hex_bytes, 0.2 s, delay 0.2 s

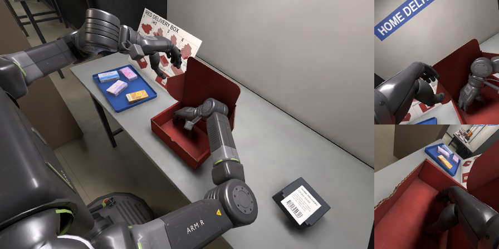R 50 618 472, -4 100 -2, -70 -2 72, 83, tips 15 -2 125, 21 96 126, 4 96 125, -12 96 121, -28 97 106. L -17 338 491, 36 92 15, -70 37 -61, 42, tips 15 -18 124, 21 -75 125, 4 -75 125, -12 -76 121, -28 -78 109. Base. Camera 635, 9 78 62, 99 -11 0

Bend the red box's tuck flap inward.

8017FA7FF8008008001098008008008008008008018118038008008008008008008A769083A8C07747C28F7800800800800800800800800800800800800800800800800800800
